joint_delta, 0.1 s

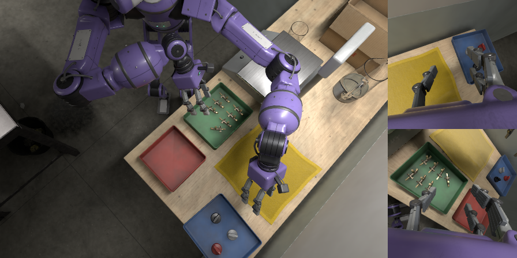R joints 118 36 -63 126 -112 87 41, 441 182 180, 40 40 -83, 90 -33 28, 81. L joints 82 71 -29 80 -118 78 57, 788 379 166, 59 4 -81, 47 -83 30, 80. Torso joints 411. Camera 797 140 1029, -28 1 -96, -1 100 1

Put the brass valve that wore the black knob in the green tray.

R503515510511521490496499 L500499499500499500500500
